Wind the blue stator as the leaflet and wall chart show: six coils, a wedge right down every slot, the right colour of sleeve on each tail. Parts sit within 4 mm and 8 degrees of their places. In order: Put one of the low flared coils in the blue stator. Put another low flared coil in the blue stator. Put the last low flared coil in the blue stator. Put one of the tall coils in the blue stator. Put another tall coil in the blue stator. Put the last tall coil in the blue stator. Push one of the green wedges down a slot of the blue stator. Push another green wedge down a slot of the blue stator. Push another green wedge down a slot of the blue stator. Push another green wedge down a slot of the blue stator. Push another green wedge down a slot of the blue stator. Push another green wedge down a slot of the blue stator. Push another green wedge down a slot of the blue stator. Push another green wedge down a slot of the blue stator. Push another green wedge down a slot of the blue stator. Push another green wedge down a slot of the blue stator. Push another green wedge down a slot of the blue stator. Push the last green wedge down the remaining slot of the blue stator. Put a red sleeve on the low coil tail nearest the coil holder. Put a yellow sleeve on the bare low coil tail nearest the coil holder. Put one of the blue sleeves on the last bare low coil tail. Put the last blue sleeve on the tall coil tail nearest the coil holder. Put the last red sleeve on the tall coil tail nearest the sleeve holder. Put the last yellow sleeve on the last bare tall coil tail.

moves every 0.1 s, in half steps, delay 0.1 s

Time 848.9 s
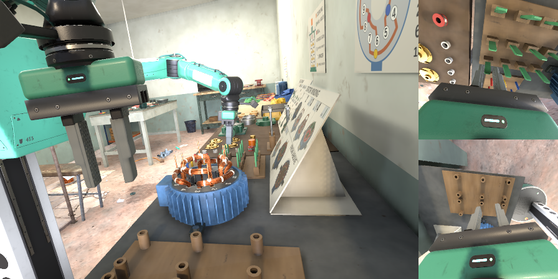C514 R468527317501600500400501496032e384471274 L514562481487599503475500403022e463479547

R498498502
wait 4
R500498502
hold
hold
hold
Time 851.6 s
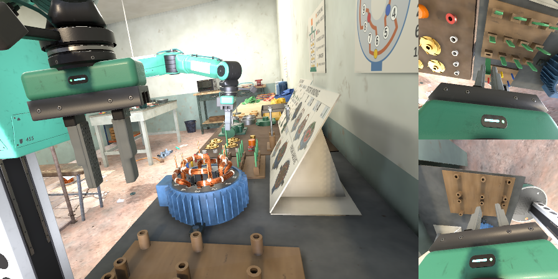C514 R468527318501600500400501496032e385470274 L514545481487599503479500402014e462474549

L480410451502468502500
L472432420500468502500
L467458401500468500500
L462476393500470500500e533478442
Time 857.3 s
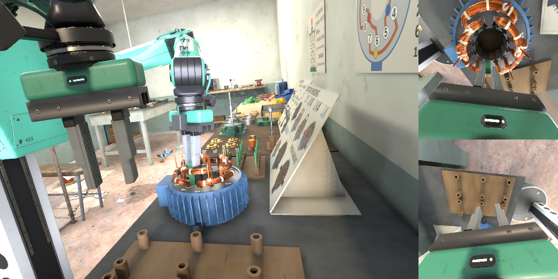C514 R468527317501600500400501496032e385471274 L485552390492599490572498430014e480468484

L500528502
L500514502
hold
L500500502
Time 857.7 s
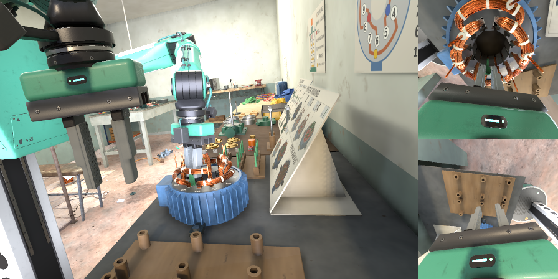C514 R468527317501600500400501496032e385471274 L485557390492599489572498430014e481470484

hold
L500500502500500500510
L500498502500500500507
hold
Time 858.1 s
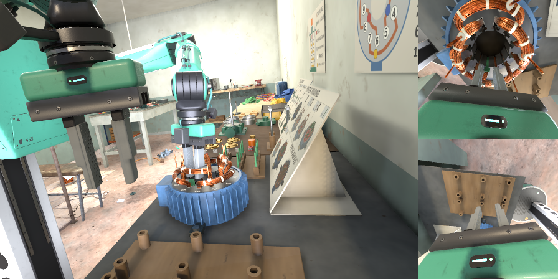C514 R468527317501600500400501496032e385471274 L485557390492599490572499430024e481470484

hold
L497494503
L499472506
L503444507
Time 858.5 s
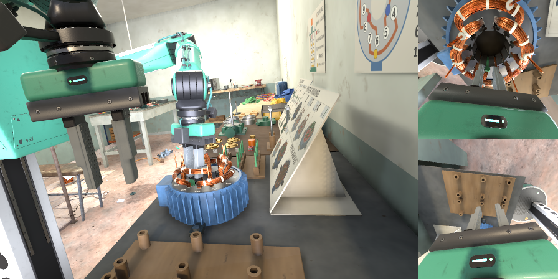C514 R468527317501600500400501496032e385471274 L485556391492599490572499430021e481470484

L505412507500504500500
L508396512500512500500e492454517
L511400525500524500500e492458529
L515420544500534500500e494472538
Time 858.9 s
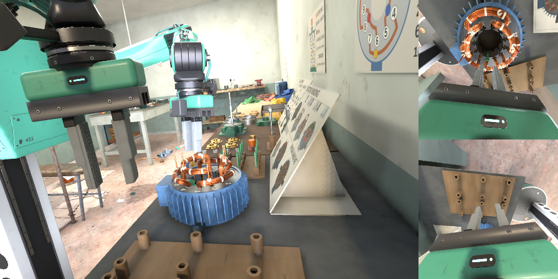C514 R468527317501600500400501496032e385471274 L486538392492599490567498426021e480462487

L521466572500536500500e498498557
L528506594500536500500e498516573
L533530610500536502500e497526581
L533534612502536502500
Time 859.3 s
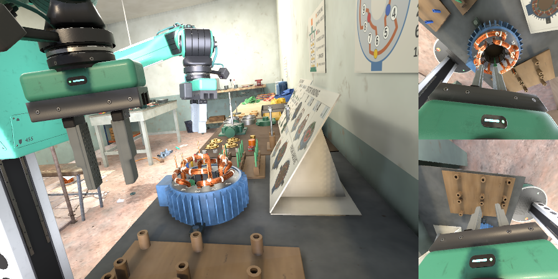C514 R468527317501600500400501496032e385471274 L492533408489599493546498411021e478459500

L531532609502536500500
L531534609502536500500
L532532607500534500500e485528570
L533534610500534500500e482522566
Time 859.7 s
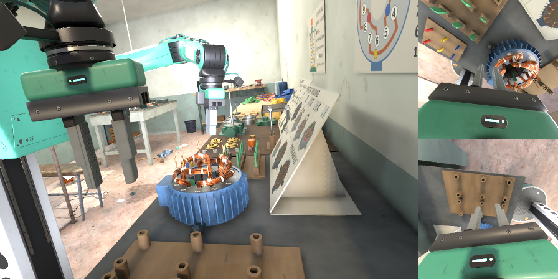C514 R468527317501600500400501496032e385471274 L499540430487599496521499402021e476466517

L533532610500536500500e478518565
L531532609502536500500
L531532609502536498500
L531532603502534498500
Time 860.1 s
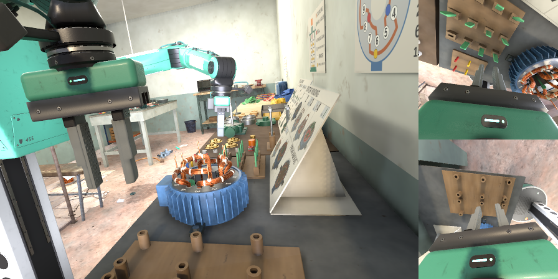C514 R468527317501600500400501496032e385471274 L506547453486599500496499400021e472470532

L525538583500530500500
L517544555500524500500e492518517
L508544528
L502540509
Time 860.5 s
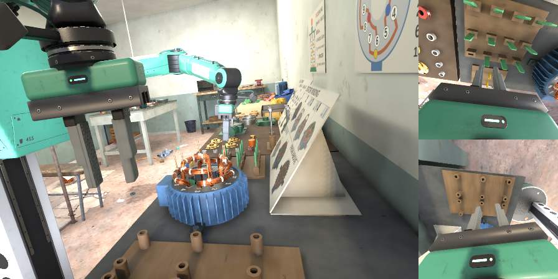C514 R468527318501600500400501496032e385471274 L511556469486599503476499403021e467475541

L498530502
L498518500
L498508500500500500500
L498504502
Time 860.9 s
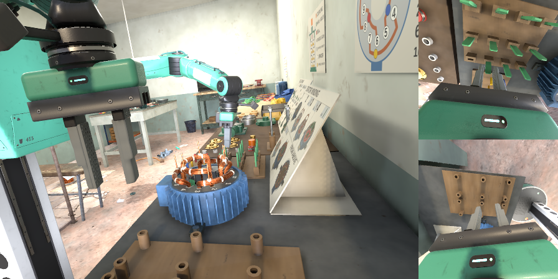C514 R468527317501600500400501496032e385471274 L511562469486599503476500403021e468478540

L498500502
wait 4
L498498500
hold
hold
L498498500
hold
L498498500500500500479
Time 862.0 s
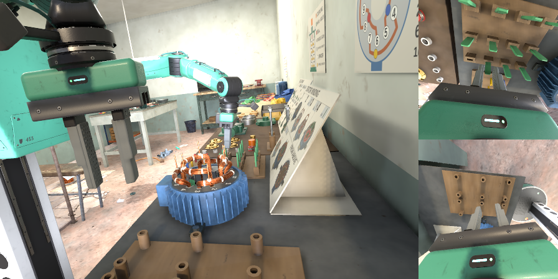C514 R468527317501600500400501496032e385471274 L511562469486599503476500403021e468478540

hold
hold
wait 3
L498496502
L500480502
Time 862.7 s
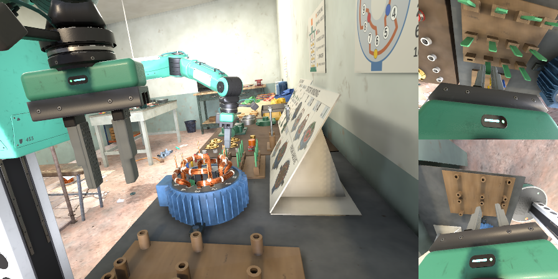C514 R468527317501600500400501496032e385471274 L511562468486599503476500403014e468478540

L500458502
L498426502e495468503
L495402497e493456503
L489394477500496500500e500456490
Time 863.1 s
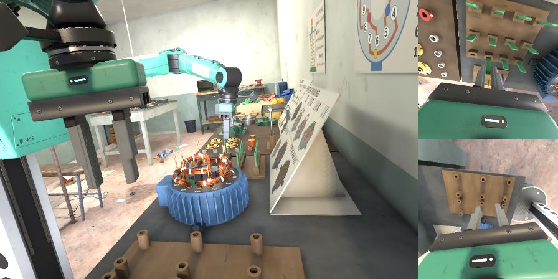C514 R468527318501600500400501496032e385471274 L511548468486599503476500403014e467472541

L481402455500492500500e507458477
L471424426502486500500
L463444408502482500500
L459460399500480502500
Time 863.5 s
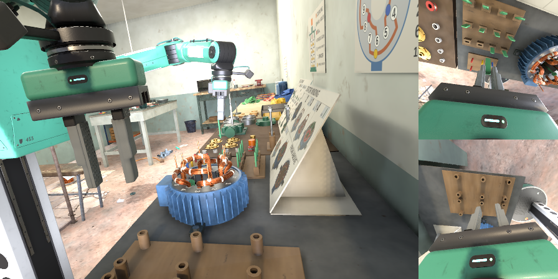C514 R468527317501600500400501496032e385471274 L507533457486599503483500401014e468465538

L459462399498478502500e525476434
L457464398498478500500e525474426
L457462396498478500500e521472423
L457464396498478500500e520476420
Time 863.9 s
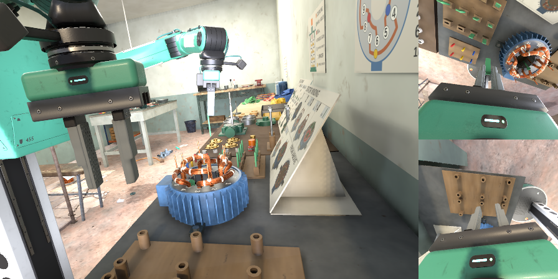C514 R468527317501600500400501496032e385471274 L498526435486599500499500400014e473460524

L459464399500480500500e516476419
L459464399500480500500e513476415
L457466396498478502500e509478412
L459474399498478502500
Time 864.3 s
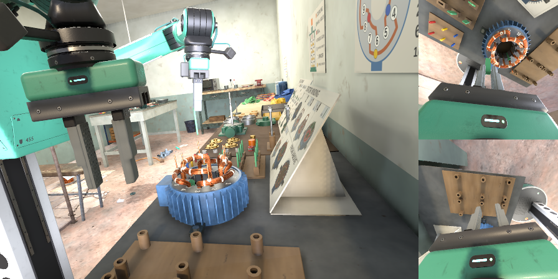C514 R468527317501600500400501496032e385471274 L490518413486599498514500401014e476454507

L459492405498480500500
L470534432500486500500
L482572461498492500500e512534455
L493590486e513544478
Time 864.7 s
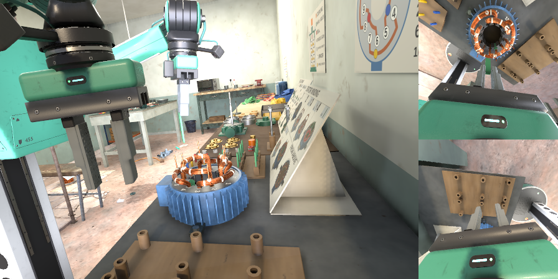C514 R468527317501600500400501496032e385471274 L482524395486599496527500404014e478454489

L498584500e511542486
L497566503500500500500
L497546503
L498530502
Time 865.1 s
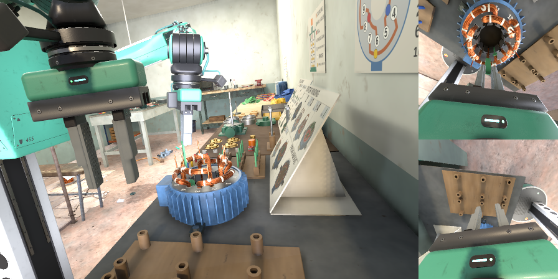C514 R468527317501600500400501496032e385471274 L482537394486599496527500404014e479460487

L498518502
L499510504
L499504504
hold
